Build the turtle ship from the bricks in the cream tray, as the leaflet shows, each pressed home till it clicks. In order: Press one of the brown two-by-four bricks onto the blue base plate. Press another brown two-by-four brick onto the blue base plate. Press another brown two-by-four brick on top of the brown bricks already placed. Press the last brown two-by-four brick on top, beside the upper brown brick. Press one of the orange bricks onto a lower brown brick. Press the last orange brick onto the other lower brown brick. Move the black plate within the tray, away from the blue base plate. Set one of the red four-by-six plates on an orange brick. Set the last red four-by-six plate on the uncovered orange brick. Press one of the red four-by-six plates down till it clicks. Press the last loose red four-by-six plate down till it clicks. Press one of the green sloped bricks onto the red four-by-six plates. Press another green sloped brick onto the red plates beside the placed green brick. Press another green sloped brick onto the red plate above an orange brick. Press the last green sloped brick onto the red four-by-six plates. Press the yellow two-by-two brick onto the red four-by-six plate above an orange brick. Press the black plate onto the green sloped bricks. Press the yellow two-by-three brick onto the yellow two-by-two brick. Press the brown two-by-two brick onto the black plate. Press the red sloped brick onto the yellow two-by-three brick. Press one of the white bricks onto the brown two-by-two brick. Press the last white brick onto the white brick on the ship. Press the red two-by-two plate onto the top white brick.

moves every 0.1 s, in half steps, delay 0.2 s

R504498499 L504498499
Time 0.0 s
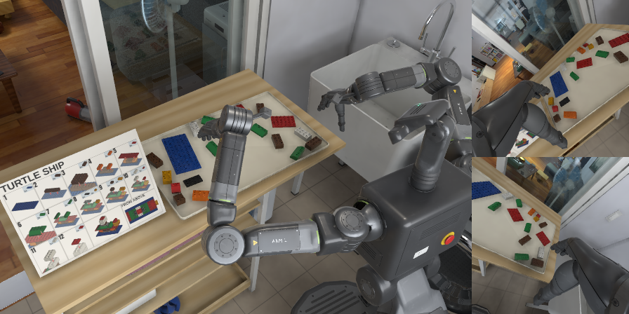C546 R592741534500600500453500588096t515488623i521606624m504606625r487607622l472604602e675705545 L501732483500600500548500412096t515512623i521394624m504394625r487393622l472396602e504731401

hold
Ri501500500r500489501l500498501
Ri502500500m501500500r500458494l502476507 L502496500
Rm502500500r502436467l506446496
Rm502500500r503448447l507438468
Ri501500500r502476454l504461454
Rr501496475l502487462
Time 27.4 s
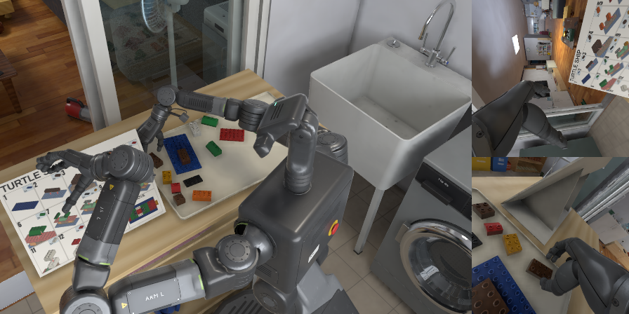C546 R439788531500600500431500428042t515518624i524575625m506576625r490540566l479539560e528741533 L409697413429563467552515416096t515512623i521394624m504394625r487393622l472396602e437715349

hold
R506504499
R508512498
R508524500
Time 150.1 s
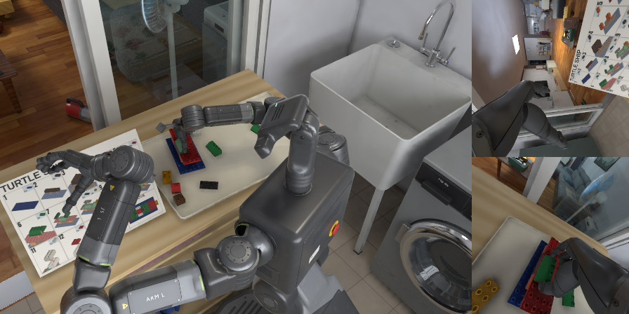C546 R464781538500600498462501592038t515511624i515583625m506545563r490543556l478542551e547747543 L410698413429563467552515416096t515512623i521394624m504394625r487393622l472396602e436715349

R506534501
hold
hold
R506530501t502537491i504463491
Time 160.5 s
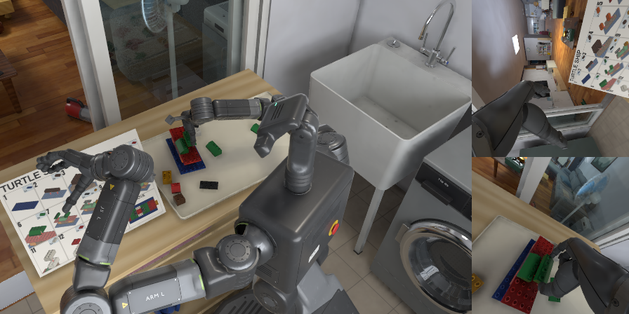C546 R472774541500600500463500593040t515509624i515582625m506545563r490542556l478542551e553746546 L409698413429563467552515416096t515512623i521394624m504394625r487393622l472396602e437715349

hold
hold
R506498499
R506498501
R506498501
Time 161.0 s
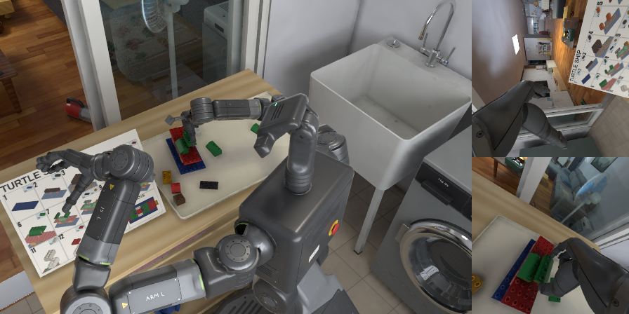C546 R472774541500600500462500593040t514509625i515582626m506545563r490543556l478542551e553746546 L409698413429563467552515416096t515512623i521394624m504394625r487393622l472396602e437715349

hold
hold
hold
hold
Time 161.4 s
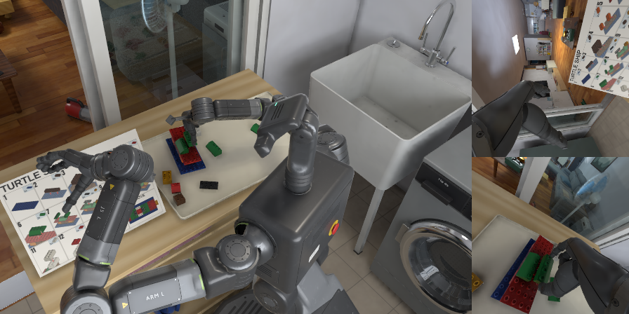C546 R472774541500600500462500593040t514509625i515582626m506545563r490543556l478542551e553746546 L409698413429563467552515416096t515512623i521394624m504394625r487393622l472396602e437715349

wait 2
R502510500498500500500
R502520500498502502500
R504526499498502502500t502518498
R504522497
R502514498
R500506498
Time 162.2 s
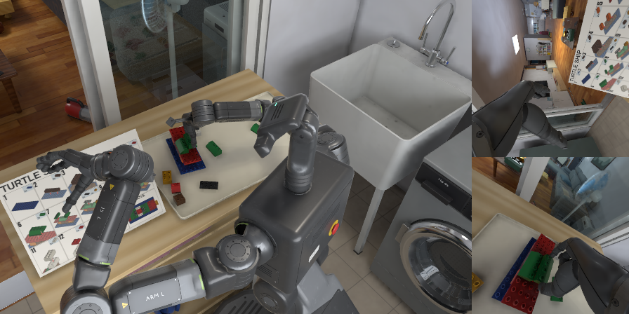C546 R472778541499600499463500593040t514509625i515582626m506545563r490543556l478542551e555748545 L409698413429563467552515416096t515512623i521394624m504394625r487393622l472396602e437715349

R500504500
R502506500
hold
R502502500
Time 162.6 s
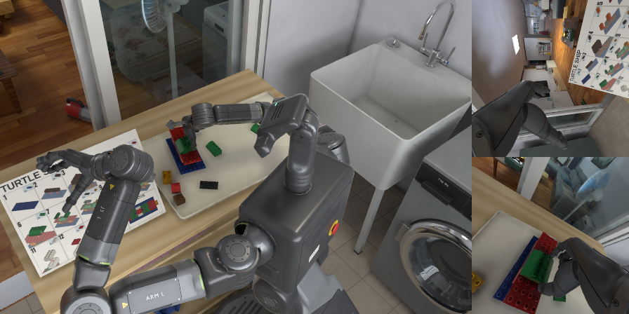C546 R472780541499600499463500593040t515509624i515582626m506545563r490543556l478542551e555749545 L409698413429563467552515416096t515512623i521394624m504394625r487393622l472396602e437715349

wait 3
R502504500t503529495i502472494l500499501
R504510499498500500500t504539491i504462490
R504516501498500498500t504540490i504462489
R504520501t504541490i504461489l501500500
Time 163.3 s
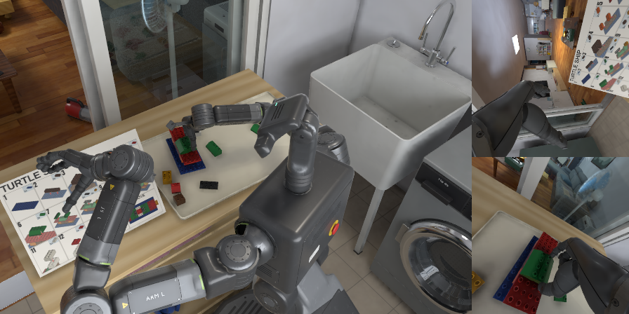C546 R472780541499600499463500593039t514510624i515582625m506545563r490543556l478542551e555749545 L409698413429563467552515416096t515512623i521394624m504394625r487393622l472396602e437715349

R504526501498500498500
R504530501
R506532501497500496500
R506530501
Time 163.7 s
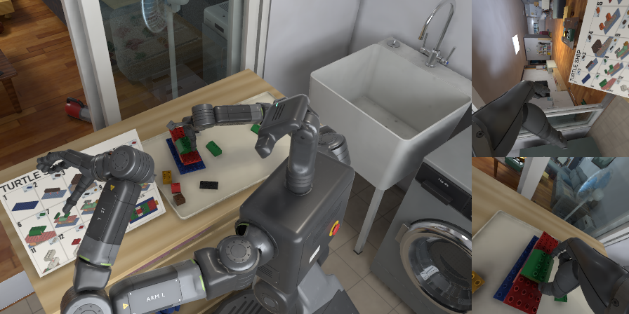C546 R472781541498600499463500593039t514510624i515582625m506545563r490543556l478541551e555750545 L410697412429563467552515416096t515512623i521394624m504394625r487393622l472396602e437715349

R506532501
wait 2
R504526501t503534493i504466492
R504518501499500496500t502530495i503470494
R504510499500500498500t502527496i502473495
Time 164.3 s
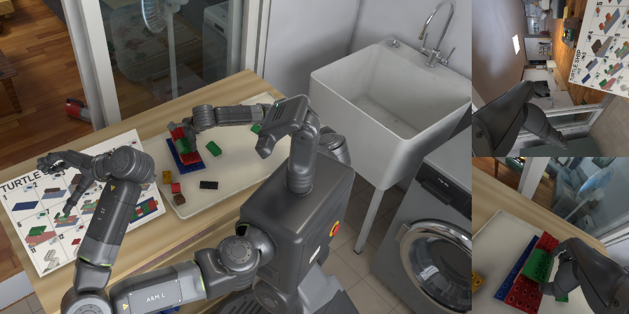C546 R472782541498600499463501593039t514510624i515582625m506545563r490543556l478541551e555750545 L410697412429563467552515416096t515512623i521394624m504394625r487393622l472396602e437715349

R504506499t502525497i502475496
R504504499t502523497i502477497
R504502499502500498500t502522497i502478497
Ri502479497
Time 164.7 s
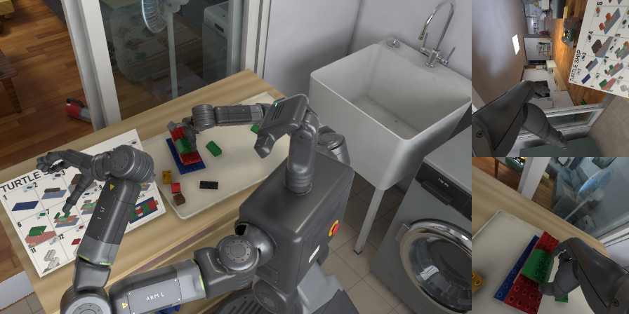C546 R472781541499600499463501593039t514510624i515582625m506545563r490543556l478541551e555750545 L409698413429563467552515416096t515512623i521394624m504394625r487393622l472396602e436715349

R504500499t502521498
Rt501520498i502479497
Ri502480497
hold
Rt501520498
hold
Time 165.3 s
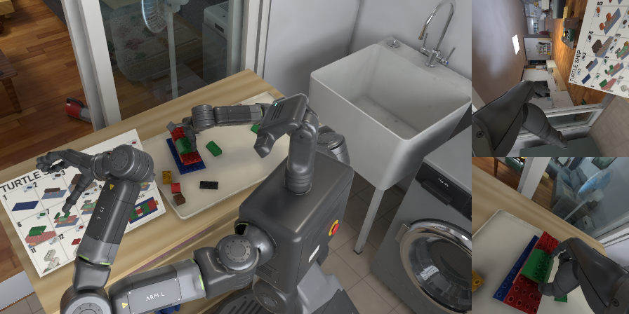C546 R472781541500600499463500593040t515509624i515583625m506545563r490543556l478541551e555750545 L409698413429563467552515416096t515512623i521394624m504394625r487393622l472396602e437715349

R502498500t501515499i501485499
R502496500t500505500i500495500
Rt500499500i500501500
R502494500t500499500i500501500
R502492500t500498500i500502500
R502486500t500498500i500502500
R504476501t500495500i500506500m500499502r500499501l500499501
R511464504t500494500i500507500m500499505r500500503l501498503
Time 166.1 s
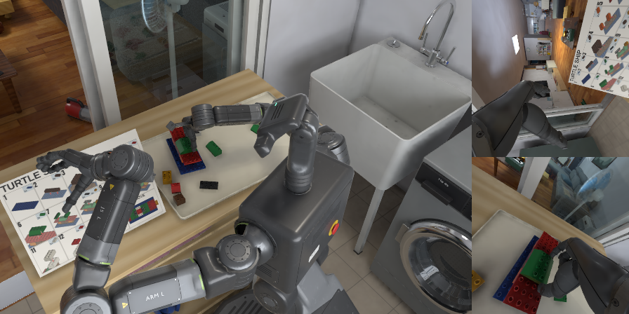C546 R472780541499600499463500593044t515507624i515585625m506545563r490543556l478541551e554749545 L409698413429563467552515416096t515512623i521394624m504394625r487393622l472396602e437715349

R520456508500498500500t500496500m500498507r500499504l501498505
R543458520500492500500m500499507r500499503l500499503
R566466534500488500500m500500506r500497504l500500502
R590480546500484500500r500498504l500500502
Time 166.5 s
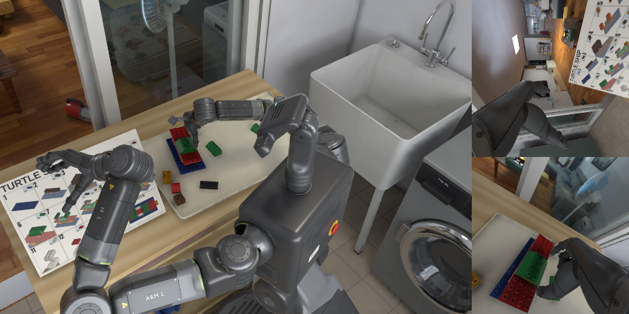C546 R475773543499600500461500592051t514502624i515592625m506543570r490542560l479539555e557746547 L409698413429563467552515416096t515512623i521394624m504394625r487393622l472396602e437715349

R604490553500480500500
R615502559500478500500m500500501r500500502e655470511
R620508562500478500500m500500501r500500502l501500502
R624516563500478500500
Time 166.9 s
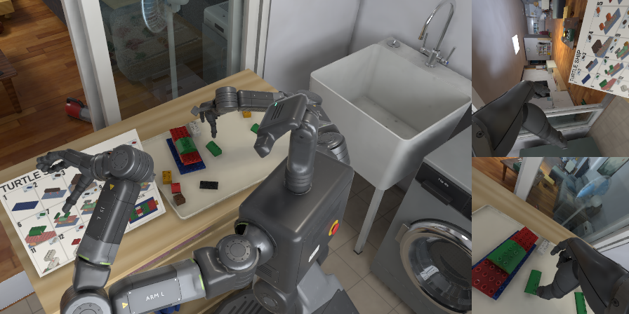C546 R493771553499600500450500587051t515502624i515592625m506544573r490540564l478539557e580743551 L409698413429563467552515416096t515512623i521394624m504394625r487393622l472396602e437715349

R624522561500476500500
R622528562500476498500l500500501
R618532561500478500500l500500501
R607538557500480500500
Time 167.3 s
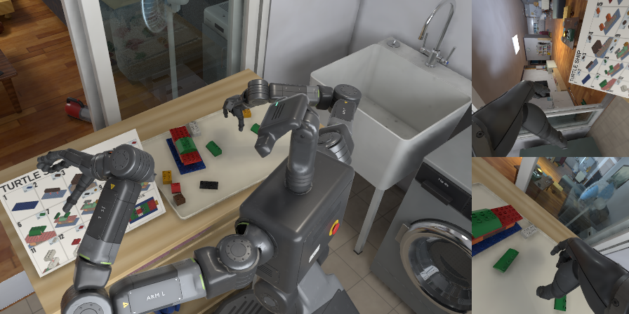C546 R517775565500600500437500578051t515502624i515592625m506544574r490540565l479539559e612732546 L410697413429562467552515416096t515512623i521394624m504394625r487393622l472396602e437715349

R593542549500484500500
R568542536500488500500
R545540524500492500500
R521530512
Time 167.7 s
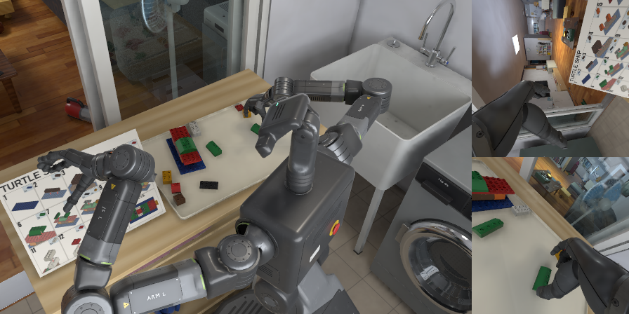C546 R535783575500600500429500570051t515502624i515592625m506544574r490540566l479539559e627719538 L410697413429562467552515416096t515512623i521394624m504394625r487393622l472396602e437715349

R509520506500498500500
hold
hold
hold
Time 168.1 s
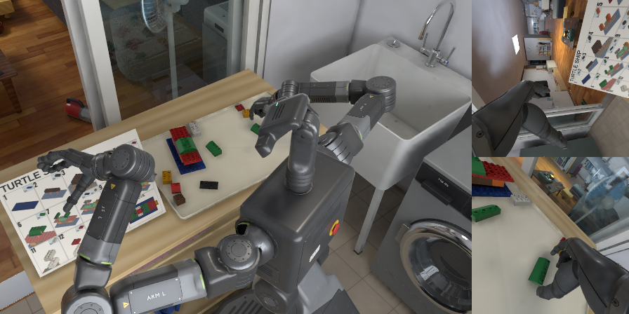C546 R538788576500600499427500568051t515502624i515592625m506544574r490540566l479539559e628718537 L410697413429562467552515416096t515512623i521394624m504394625r487393622l472396602e437715349

hold
hold
R496500499
R494500499
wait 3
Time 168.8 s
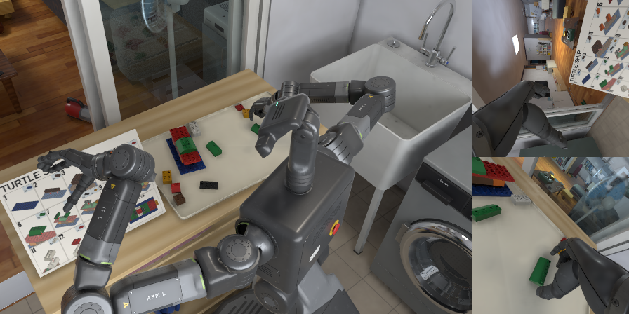C546 R537788576500600499427500568051t515502624i515592625m506544574r490540566l479539559e628719537 L410697413429562467552515416096t515512623i521394624m504394625r487393622l472396602e437715349

R498504498
R498514498502500500500
R498526498
R498530498
R498524498
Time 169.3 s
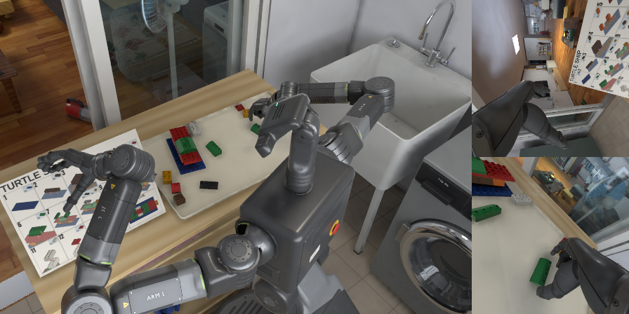C546 R537790576500600500427500568051t515502624i515592625m506544574r490540566l479539559e627719538 L410697413429562467552515416096t515512623i521394624m504394625r487393622l472396602e437715349

R498514498
R500504500
hold
hold
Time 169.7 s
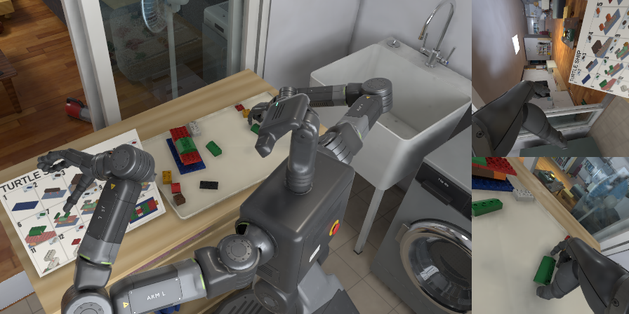C546 R537794576500600500427500568051t515502624i515592625m506544574r490540566l479539559e626721538 L410697413429562467552515416096t515512623i521394624m504394625r487393622l472396602e437715349

hold
Rt501503500i500497500
Rt501505500i500495500
Rt500505500i500495500
Rt500505500i500495500
Rt500505500i500495500
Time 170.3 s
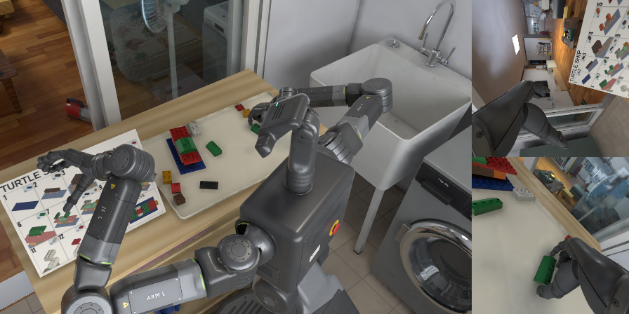C546 R537794576500600500427500568046t515505624i515588625m506544574r490540566l479539559e626721538 L410697413429562467552515416096t515512623i521394624m504394625r487393622l472396602e437715349

Ri500495500
Rt500499500i500499500
Rt500506500i500493500m500500499l500500499
Rt500513499i501487499m500500497r500501498l501500497
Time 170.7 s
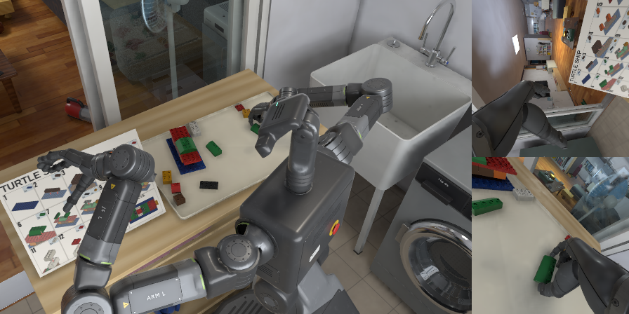C546 R537794576500600500427500568041t515508624i515584625m506544574r490540566l479539559e626721538 L410697413429562467552515416096t515512623i521394624m504394625r487393622l472396602e437715349

Rt501519499i501483499r500500497
Rm500500497
R498490498t501519498i501482498m500500497r500500497l501500498
R497480496500498500500i502481498m500500497r500500497l501500498
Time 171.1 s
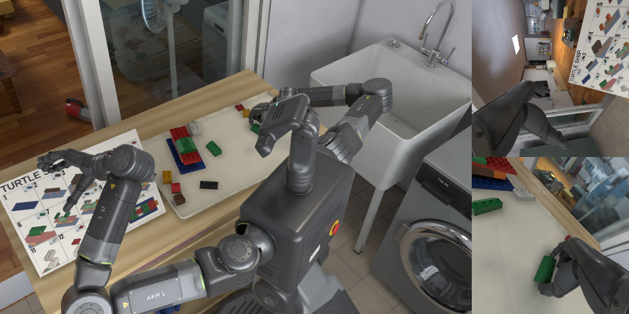C546 R537794576500600500427500568039t515510624i515583625m506544571r490540563l479539557e626721538 L410697413429562467552515416096t515512623i521394624m504394625r487393622l472396602e437715349

R490462492500494500500m500500497l500500498
R481452485500490500500m500500497r500500497l500500498
R462444473500482500500
R445444460500474500500m500500497r500501497l500501498
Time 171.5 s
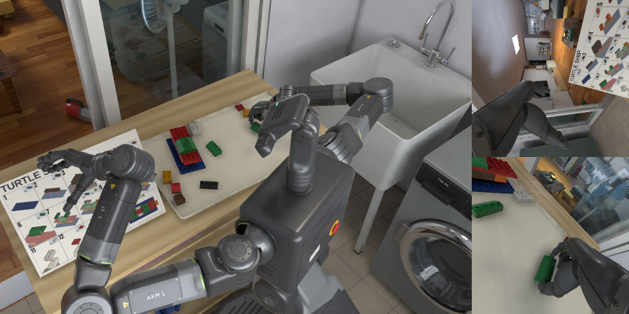C546 R536790575500600500425500567039t515510624i515583626m506544568r490540561l479539555e627720538 L410697413429562467552515416096t515512623i521394624m504394625r487393622l472396602e437715349

R426444445500464500500
R412448436500456500500
R400454426500450500500m500501498r500501499l500501499
R393460421500446500500e416554541
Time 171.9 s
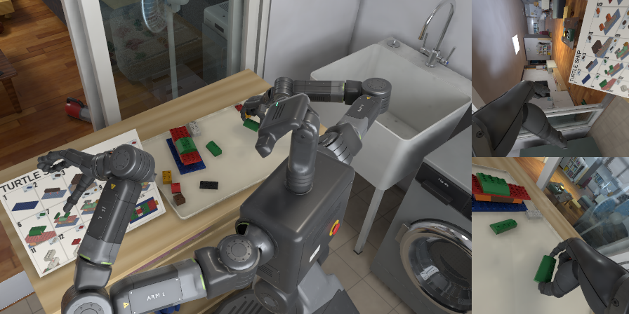C546 R525779567500600501414500552039t515510624i515583626m506544565r490540558l479540552e622725541 L410697413429562467552515416096t515512623i521394624m504394625r487393622l472396602e437715349

R388468418500444500500e398554540
R386472418500444500500r499501499l500501499e383550537
R386482416498444500500e376546530
R386486416498442500500
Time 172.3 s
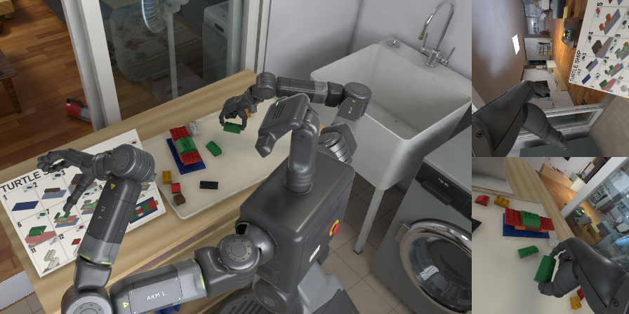C546 R502772550500600501401500514039t515510624i515583626m506545563r490541557l478541551e603735548 L410697413429562467552515416096t515512623i521394624m504394625r487393622l472396602e437715349

R393494419500444500500t502518498r500502499
R400500424500448500500
R418512436500458502500
R440518455500470502500
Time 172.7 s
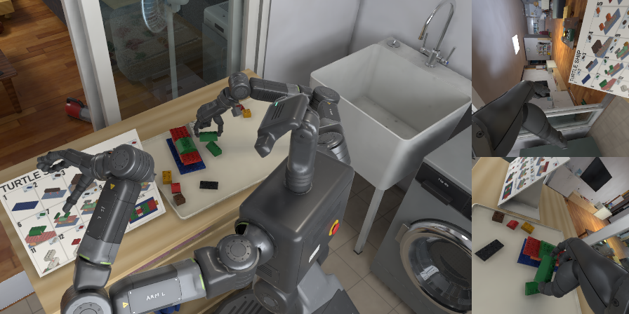C546 R481770534501600500403501477039t515510624i515583626m506545563r490543556l478542551e578742551 L409698413429562467552515416096t515512623i521394624m504394625r487393622l472396602e437715349

R466520474500482502500
R485516487
hold
R502502500
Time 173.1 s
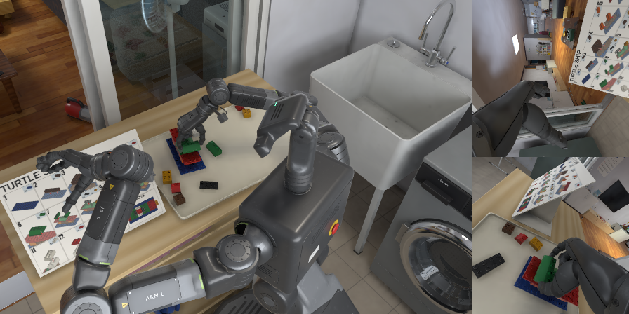C546 R473774528500600500407500462039t515510624i515583626m506545563r490543556l478542551e568745549 L409698413429563467552515416096t515512623i521394624m504394625r487393622l472396602e437715349

hold
hold
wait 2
R506498501
hold
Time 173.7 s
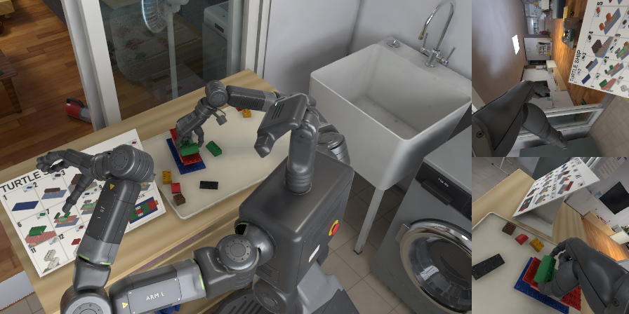C546 R472775527500600500407500463039t515510624i515583626m506545563r490543556l478542551e568746549 L409698413429563467552515416096t515512623i521394624m504394625r487393622l472396602e437715349

hold
hold
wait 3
R504510499502500500500
R504520499504500501500
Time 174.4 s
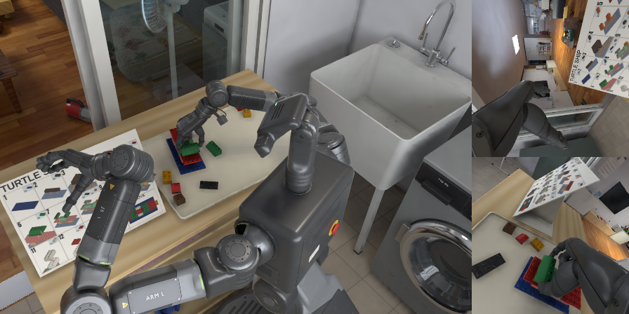C546 R473775528500600500407500463039t515510624i515583626m506545563r490543556l478542551e569746549 L409698413429563467552515416096t515512623i521394624m504394625r487393622l472396602e437715349

R504526499
R502520500
R500512502
R500506502
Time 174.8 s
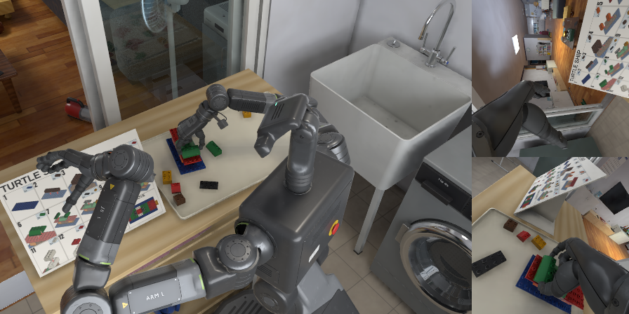C546 R473779528499600502407500463039t515510624i515583626m506545563r490543556l478542551e570747549 L409698413429563467552515416096t515512623i521394624m504394625r487393622l472396602e437715349

R502504502
R502506500
hold
hold
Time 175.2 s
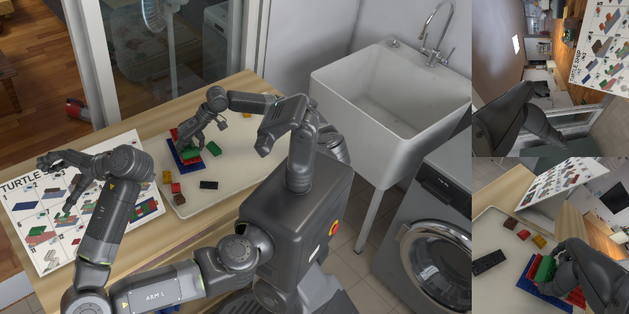C546 R473780528499600502407500463039t516510624i515583626m506545563r490543556l478542551e570748549 L409698413429563467552515416096t515512623i521394624m504394625r487393622l472396602e437715349

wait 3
R502498500
R500494500502498500500
hold
hold
R502502500
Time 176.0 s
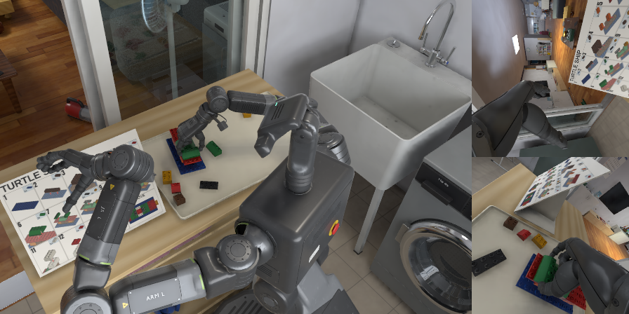C546 R473780528499600503408500462039t516510624i515583626m506545563r490543556l478542551e569748549 L409698413429563467552515416096t515512623i521394624m504394625r487393622l472396602e437715349

R504506499
hold
hold
hold
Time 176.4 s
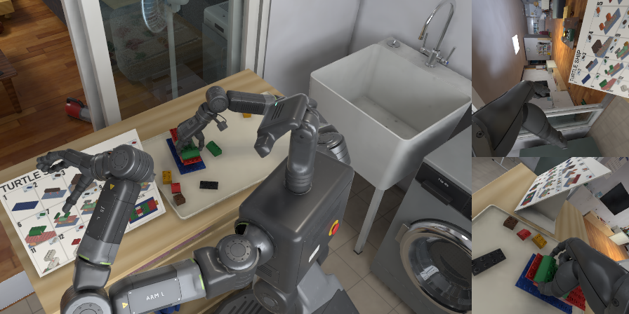C546 R473780528499600503408500462039t516510624i515583626m506545563r490543556l478542551e570748549 L409698413429563467552515416096t515512623i521394624m504394625r487393622l472396602e437715349

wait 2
R502504500500500498500t501528495i502471494r500499501
R502510500t502538491i504461490
R504516499501500496500t502539490i504461489
R504520501t503541490i505461489r500501500
R504526501t503540490
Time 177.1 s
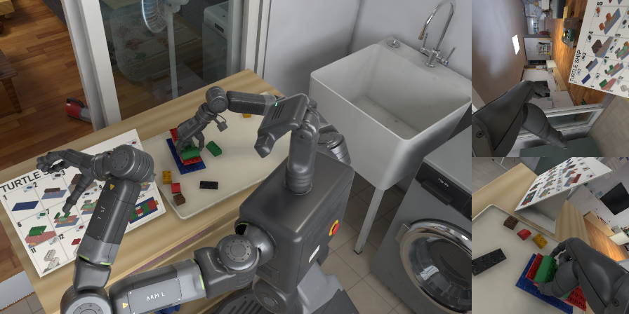C546 R473781528500600503408501462038t515511624i515582625m506545563r490542556l478542551e569748549 L410697413429562467552515416096t515512623i521394624m504394625r487393622l472396602e437715349

R504530501
R506532501
R506532501499500496500
R508532498
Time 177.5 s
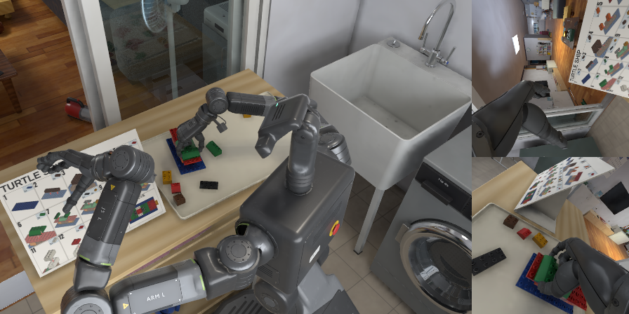C546 R473782528499600504407501462038t516511624i517582625m506545563r490543556l478542551e569749548 L410697413429562467552515416096t515512623i521394624m504394625r487393622l472396602e437715349

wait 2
Rt503537492i502463491r500500499
R506522499t502532494i501468493
R506514499499498496500t502528495i501471495
R504510501500498498500t502526496i502474496
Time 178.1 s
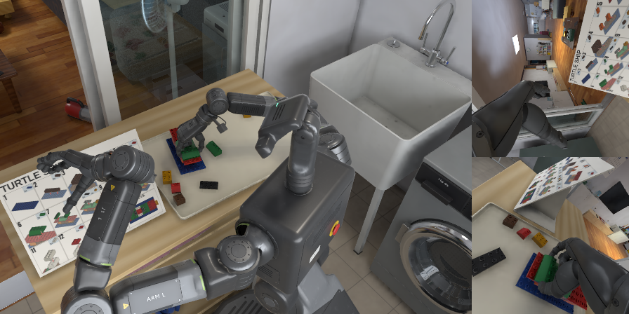C546 R473782528499600504407501463038t515511624i516582625m506545563r490543556l478542551e569749548 L410697412429562467552515416096t515512623i521394624m504394625r487393622l472396602e437715349

R504506501498498500500t502524497i502476497
R504504501t502523497i502477497
R504502501t501522497i502478497
Rt501521497i502478497
